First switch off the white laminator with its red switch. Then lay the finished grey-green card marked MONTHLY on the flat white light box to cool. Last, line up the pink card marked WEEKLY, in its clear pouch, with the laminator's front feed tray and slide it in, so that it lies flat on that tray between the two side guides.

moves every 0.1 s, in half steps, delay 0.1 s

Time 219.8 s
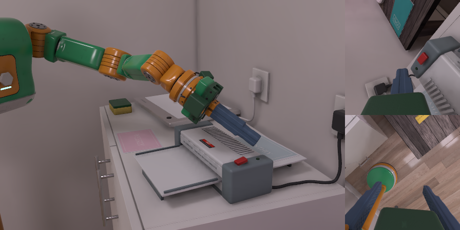C519 R418526340499600500451500413080e370483348 L536562389574553459454585525000e463534456

hold
hold
hold
hold
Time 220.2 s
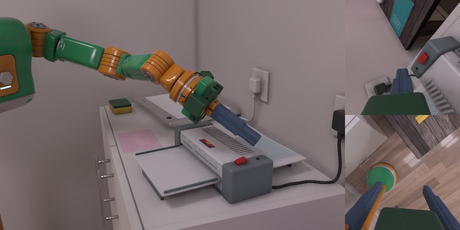C519 R418526340499600500451499413080e371483348 L536563389574553459454585525000e463534456

L496500503
hold
hold
hold
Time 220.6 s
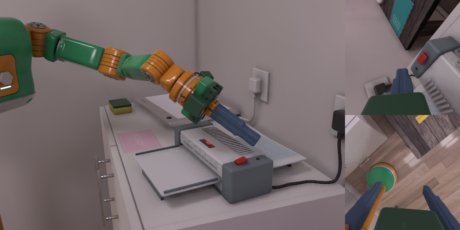C519 R418526340499600500451499413080e370483348 L536563389574553459454585525000e463534456

hold
hold
hold
hold
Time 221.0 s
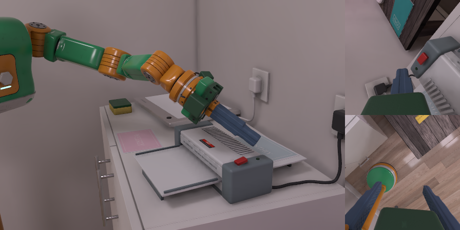C519 R418526340499600500451499413080e370483348 L536563389574553459454585525000e463534456

hold
hold
hold
hold
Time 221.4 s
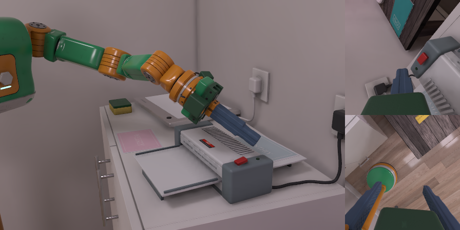C519 R418526340499600500451499413080e370483348 L536563389574553459454585525000e463534456

hold
hold
hold
hold
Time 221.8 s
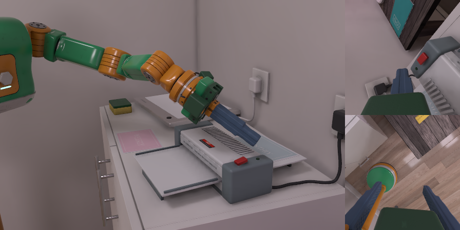C519 R418526340499600500451499413080e370483348 L536563389574553459454585525000e463534456

hold
hold
hold
hold
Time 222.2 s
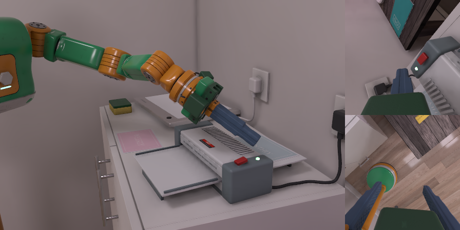C519 R418526340499600500451499413080e370483348 L536563389574553459454585525000e463534456

hold
hold
hold
hold
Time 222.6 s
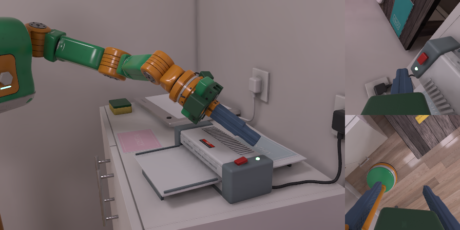C519 R418526340499600500451499413080e370483348 L536563389574553459454585525000e463534456

hold
hold
hold
hold
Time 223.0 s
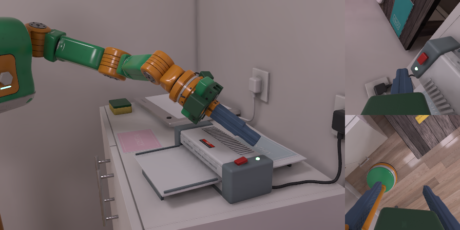C519 R418526340499600500451499413080e370483348 L536563389574553459454585525000e463534456

hold
hold
hold
hold
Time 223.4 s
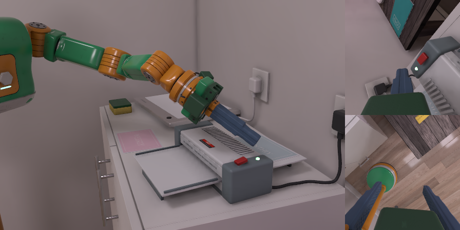C519 R418526340499600500451499413080e370483348 L536563389574553459454585525000e463534456

L480512491
L465526483
L474532488
L491530497
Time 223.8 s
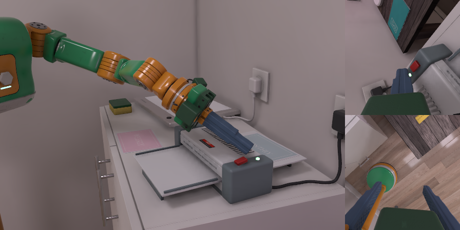C519 R418526340499600500451499413080e370483348 L531567386575553459454585525000e462538456

L498518500
L494510501502500502500
hold
hold
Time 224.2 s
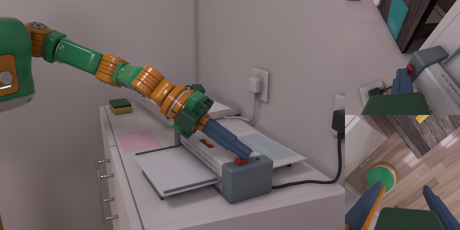C519 R418526340499600500451499413080e371483348 L531568386576552460455586525000e461538455

L496502501
L496492503
L501474520501500506500
L506460542503500508500
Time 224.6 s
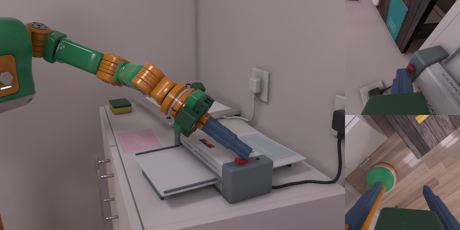C519 R418526339499600500451499413080e371483348 L532566388574554460453584525000e462537457

L515472569504500510500
L522490588505500509500
L527500595506498511500
L527502595506498511500
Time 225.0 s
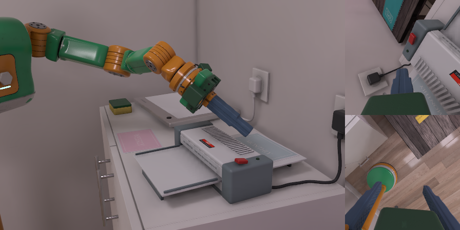C519 R418526340499600500451500413080e371483348 L537563405570561463447580529000e465534469

L524504591506498511500
L519510586506498511500
L517522572505498509500
L513538557503498508500
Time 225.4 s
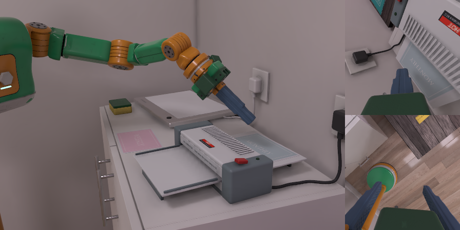C519 R418526340499600500451500413080e371483348 L542566423565568466440574531000e464532477

L508556539503498504500
L504568524
L502556512502500502500
L499538504
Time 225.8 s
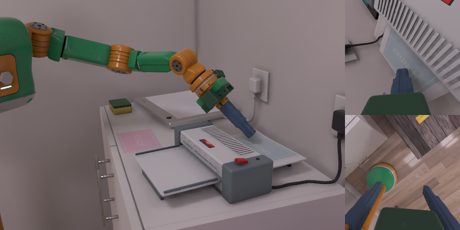C519 R418526340499600500451499413080e371483348 L544579429564570467438572532000e463536478

L496516501
hold
hold
hold
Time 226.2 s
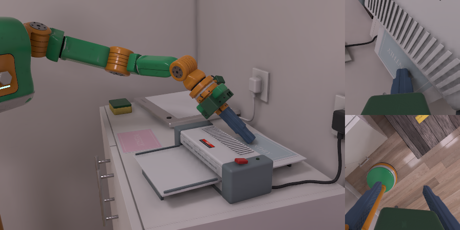C519 R418526340499600500451500413080e371483348 L544580429564569467439572532000e463537478

hold
L497504505
L491504520
L485506537
L481504547
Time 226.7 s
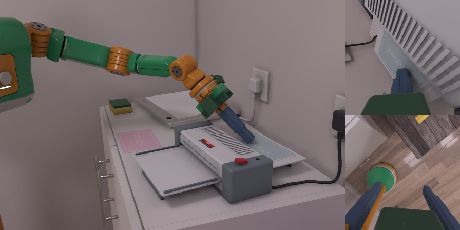C519 R418526339499600500451500413080e371483348 L543580431564569466439573532000e462537482

L479504550
L481504547
L483504545
L485504535
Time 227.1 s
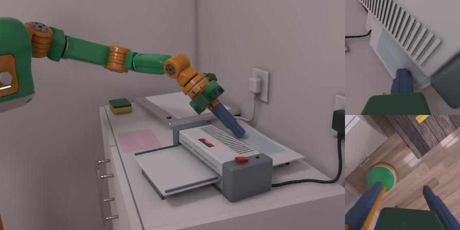C519 R418526340499600500451500413080e371483348 L539580441564569466439573531000e458536492

L490502526
L494490515
L493478509500498498526
L479470521496498486500
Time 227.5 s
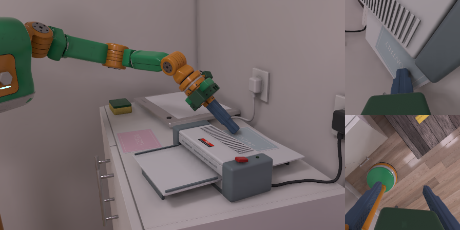C519 R418526340499600500451499413080e371483348 L538578446564569467438572532000e457534496

L461470538490500475500
L456476541488500472500
L461484534488500472500
L471504519486502474500
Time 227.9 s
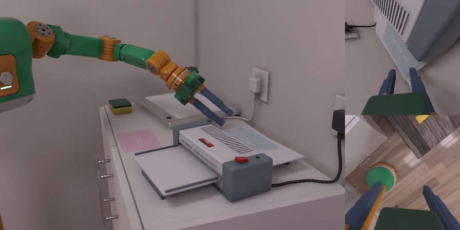C519 R418526340499600500451499413080e371483348 L530573454576554463452584525026e446527510

L480522503486504476500
L484536498489504481500
L488544502492502485500
L490536504496500488500
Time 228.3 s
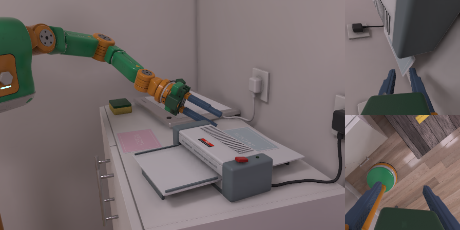C519 R418526340499600500451499413080e371483348 L526579456582538457466593517026e441536511

hold
L496502501
hold
hold
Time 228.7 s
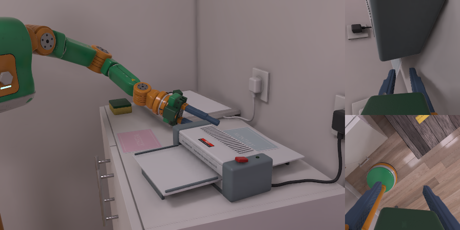C519 R418526340499600500451499413080e371483348 L526582456584534457470594516026e440539511

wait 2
L496496501
hold
L498498498
hold
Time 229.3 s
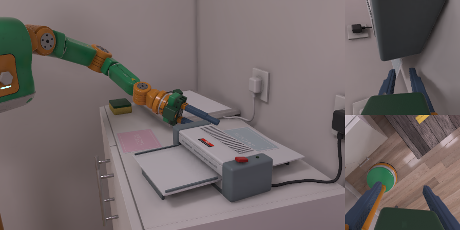C519 R418526340499600500451499413080e371483348 L526582456584534457470594516026e440538511

hold
L513500494498498500500
L530500487
L538500482500498500500
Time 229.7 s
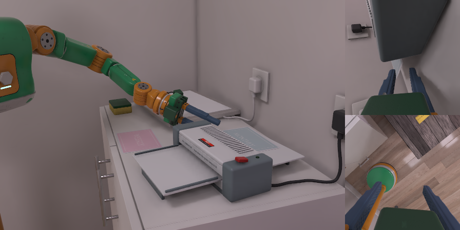C519 R418526340499600500451499413080e371483348 L528582455584534458469594515026e442540509

L534498483500496500488
L519484489
L504470497500500500482
L500460502
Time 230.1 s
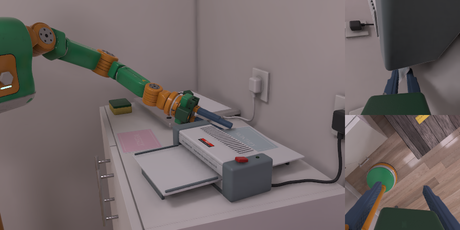C519 R418526340499600500451499413080e371483348 L534580451584534459469594514004e446539506

L502454502
L502450502
L500454502
L498472500500500500500
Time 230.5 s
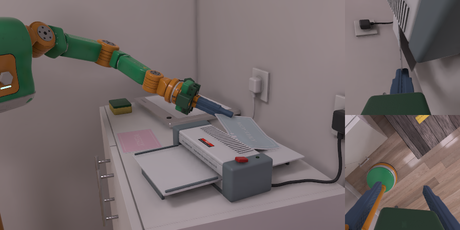C519 R418526340499600500451499413080e371483348 L535570452584534459469594515000e447531508

L496490499
hold
hold
hold
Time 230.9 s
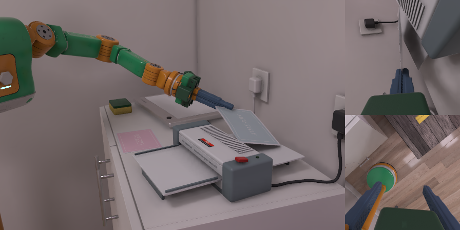C519 R418526340499600500451499413080e371483348 L535568452584534459469594515000e447531508

hold
R496496501 L496494501
R496484501e502484500 L496482501e502484500
R498468500e502466500 L498466500e502468498
R498456500e504456501 L498454500e502458498
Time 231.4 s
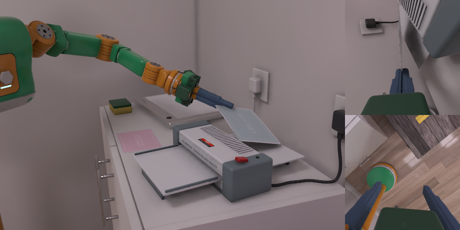C519 R418523340499600500451499413080e371479348 L535565452584534459469594515000e447527508

R496448501e505454503 L496448501e502454500
R498450498e504456501 L496450501e500456500
R498456498e504458499 L498454500e502458498
R496464501e500460500 L498460498e502462498
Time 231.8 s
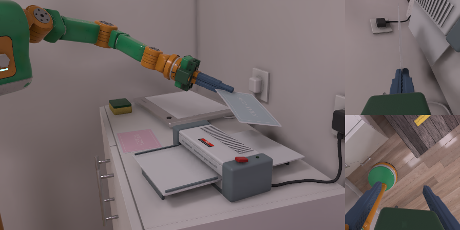C519 R418512340499600500451499413080e371469348 L535554452584534459469594515000e447516509

R496474501e497464496 L498472498e501470496
R498488500e499480496 L496488501e501486496
hold
hold
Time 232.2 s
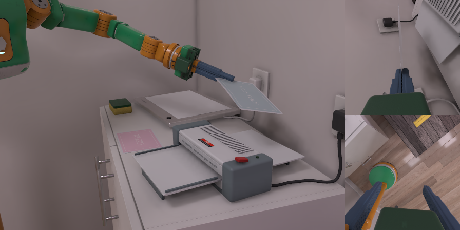C519 R418508340499600500451499413080e371464347 L535549452584534459469594515000e447512508

hold
hold
L467508537500488500500
L438518572500476498500
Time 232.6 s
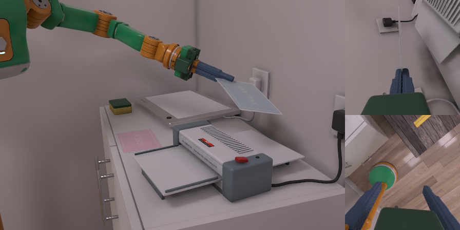C519 R418508340499600500451499413080e371464348 L535550453585535460469594514000e445510510

L431518579500474498500
L434516581500474498500
L438518586500472498500
L443520588500472500500
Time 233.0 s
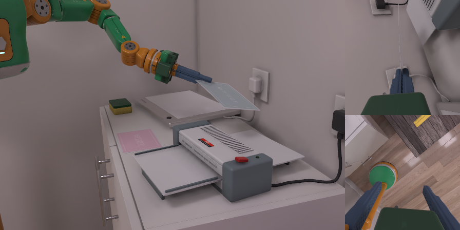C519 R418508340499600500451499413080e371464348 L520554472591534478467594508000e442497514

L445520591500472500500
L448520595500472500500
L450520597502470500500
L455518600502468500500
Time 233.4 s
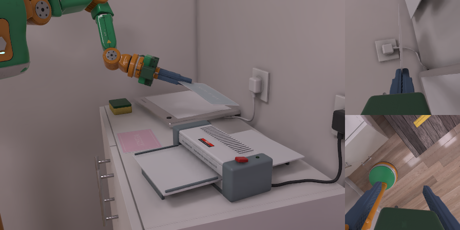C519 R418508340499600500451499413080e371464348 L508559492594534497466594500000e441492514

L457518602500468500500
L459518603500468500500
L464518605502468500500
L466518606502468500500
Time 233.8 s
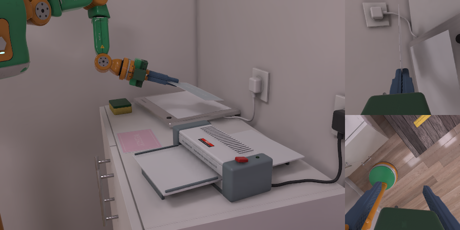C519 R418508340499600500451499413080e371464348 L500563514592535518466594493000e440493514

L468518608500468500500
L471516604500470500500
L482510564502480500500
L491502522
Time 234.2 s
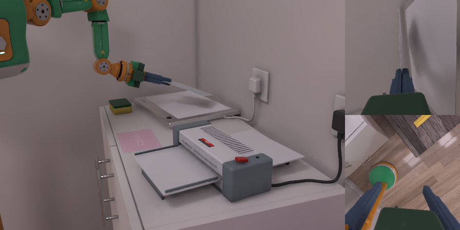C519 R418508340499600500451499413080e371464348 L494567536587534537469594486000e440495515

hold
hold
R496500499 L498498500500498500500
L498498500
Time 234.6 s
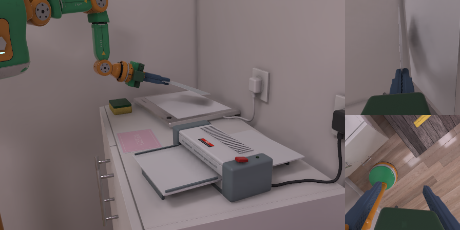C519 R418508340499600500451499413080e371464348 L494567537586534539469594486000e440495515

L500506498
L502520498
L502526498500502500526
L500522498
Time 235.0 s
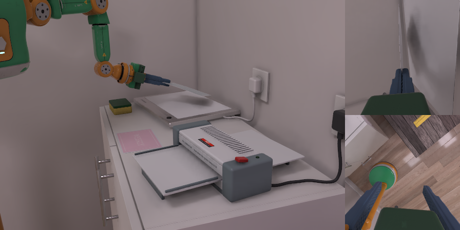C519 R418508340499600500451499413080e371464348 L494570537586534539469594486001e440499515

L498520498
L498520498
L498522500
L498522500
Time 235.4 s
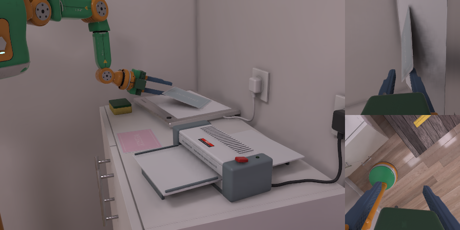C519 R418508340499600500451499413080e371464348 L495575537586534538469594486026e439504516

L487516494
L469506485
L458500478
L456496476
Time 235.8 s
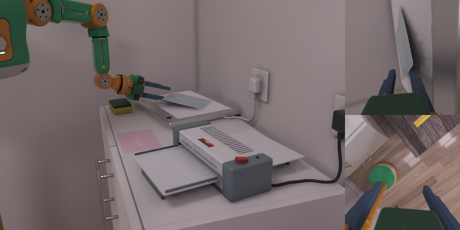C519 R418508340499600500451499413080e371464348 L491578535586534539469594486026e439506516

L460482480
L467458483
L478456487
L489478494
